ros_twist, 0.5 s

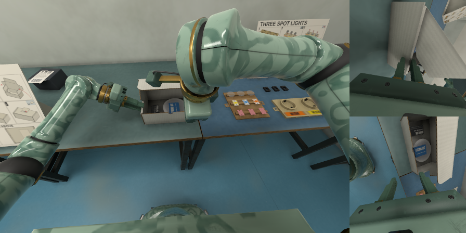R 410 -60 202, 37 -1 -93, 93 1 37, 60. L 538 125 81, 1 -84 -55, 0 -55 84, 16. Base. Camera 181 -4 468, 60 -4 -80, -6 -100 0

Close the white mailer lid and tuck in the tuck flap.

right_twist: {linear: {x: 0.069, y: 0.089, z: 0.072}, angular: {x: 0.00, y: 0.00, z: 0.00}}
right_gripper: {position: 0.060}
left_twist: {linear: {x: 0.000, y: 0.000, z: 0.000}, angular: {x: 0.00, y: 0.00, z: 0.00}}
left_gripper: {position: 0.014}
cmd_vel: {linear: {x: 0.000, y: 0.000}, angular: {z: 0.000}}
